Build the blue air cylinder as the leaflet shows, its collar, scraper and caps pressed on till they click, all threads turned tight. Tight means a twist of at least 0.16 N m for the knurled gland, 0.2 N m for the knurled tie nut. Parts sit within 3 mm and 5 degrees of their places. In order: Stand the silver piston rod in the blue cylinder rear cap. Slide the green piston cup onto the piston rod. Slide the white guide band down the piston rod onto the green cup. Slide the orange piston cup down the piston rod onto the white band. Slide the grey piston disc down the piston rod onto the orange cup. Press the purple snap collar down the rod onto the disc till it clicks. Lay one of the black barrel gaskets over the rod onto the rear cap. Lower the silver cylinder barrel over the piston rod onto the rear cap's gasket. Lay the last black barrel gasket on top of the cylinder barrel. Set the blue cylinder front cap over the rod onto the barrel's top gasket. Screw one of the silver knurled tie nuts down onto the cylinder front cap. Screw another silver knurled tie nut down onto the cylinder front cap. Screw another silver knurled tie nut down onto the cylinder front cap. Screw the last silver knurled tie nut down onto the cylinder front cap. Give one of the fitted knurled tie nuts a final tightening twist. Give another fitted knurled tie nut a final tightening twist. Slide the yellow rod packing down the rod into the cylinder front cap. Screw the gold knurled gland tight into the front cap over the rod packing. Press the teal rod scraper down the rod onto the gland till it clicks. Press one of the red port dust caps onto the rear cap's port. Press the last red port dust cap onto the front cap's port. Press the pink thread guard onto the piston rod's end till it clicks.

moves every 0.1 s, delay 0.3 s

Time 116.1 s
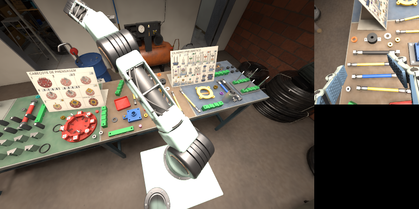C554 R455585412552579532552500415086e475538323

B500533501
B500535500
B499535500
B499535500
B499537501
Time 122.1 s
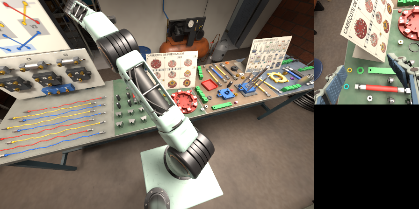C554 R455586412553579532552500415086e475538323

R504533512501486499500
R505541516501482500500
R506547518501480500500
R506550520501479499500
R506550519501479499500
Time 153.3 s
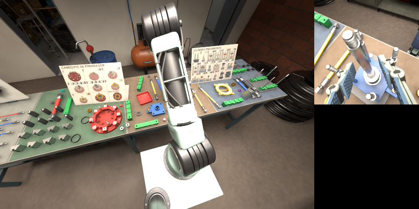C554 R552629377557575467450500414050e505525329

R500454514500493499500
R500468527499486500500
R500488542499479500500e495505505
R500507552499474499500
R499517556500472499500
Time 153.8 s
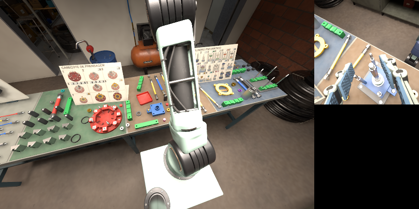C554 R552603382560575473459500409067e508516321

R500522555500474500500
R500525553501475500500
R499528553501476500500
R499529551501477500500
R500531551501477501500
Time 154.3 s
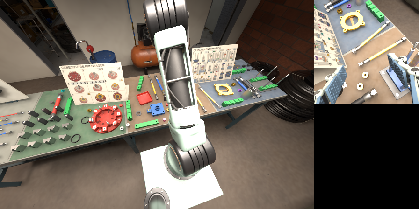C554 R552611410567575502504499400087e506524329

R499531549501478501500
R498531549501478500500
R499531550501478500500
R499531550501478501500
R499531550501477501500
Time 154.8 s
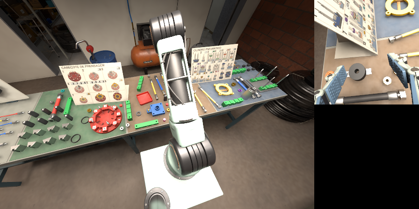C554 R551626437561574528543499410087e509535339

R499531549501478501500
R498529546502479501500
R499527543502481501500
R499522536501484501500
R499518528501487501500
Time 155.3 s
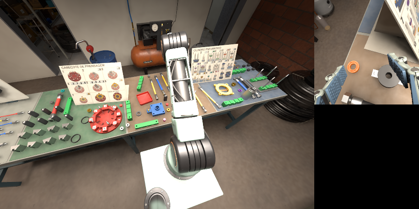C554 R551642463545575549574499433087e519551350

R499513520501491500500
R500508512501494500500
R499504506
R500501502
hold
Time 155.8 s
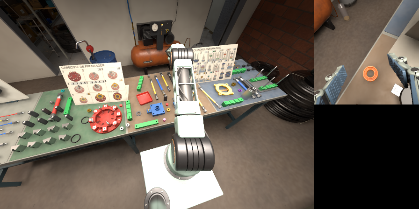C554 R550650476534575557586499450087e527565355

hold
hold
hold
R500509500500500500466
R501519499
R501526499
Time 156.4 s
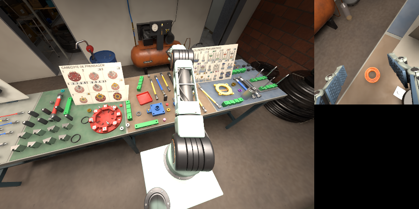C554 R550650477533574558587500450087e527565355

R500524500501500500500
R500523500
R500521500
R500516500
R500511499
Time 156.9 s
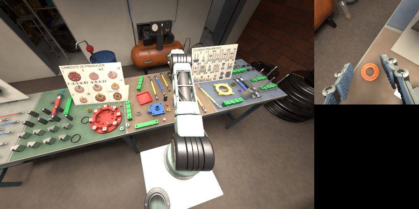C554 R551661477533574558587500450053e527573357

R500504500
hold
hold
hold
R500500500500500500481
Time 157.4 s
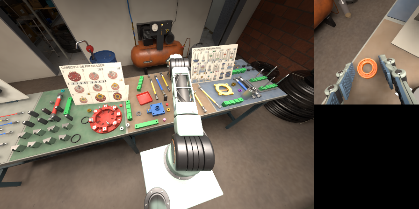C554 R551667477533574558587500450053e526576357

hold
hold
hold
hold
hold
hold
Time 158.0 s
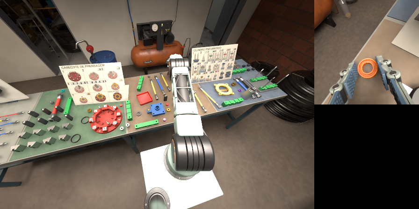C554 R551667477533574558587500450040e526576357

R500500500500500500490
hold
hold
hold
hold
R500490500
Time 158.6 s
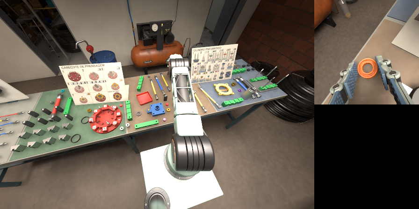C554 R551667477533574558587500450039e526576357

R500478499
R500465495500502500500
R500460489499505500500
R500461476499511500500
R502466463499517500500
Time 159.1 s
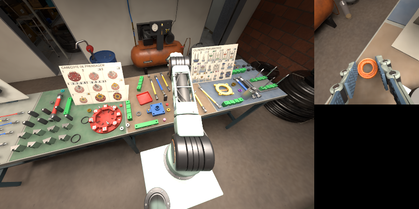C554 R551661476534574559587500450039e526569356

R502471456499519499500
R503473453499521499500
R503474453499521499500
R502474454499521500500
R502473453499522500500
